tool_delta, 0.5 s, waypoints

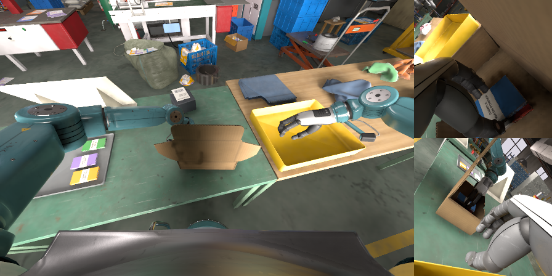R 303 409 307, -26 97 4, -95 -26 18, 35, tips 15 22 124, 21 72 125, 4 72 125. L -16 535 326, 0 100 0, -100 0 2, 50, tips 16 -10 125, 21 -75 125, 4 -75 125. Base. Head 0 54. Camera 1378, 0 81 58, 100 0 0

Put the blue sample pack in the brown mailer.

R500500500500500500499t500500501i500500501m500500500 L499500516500499500485t501480498i499512498m500508498 E499500
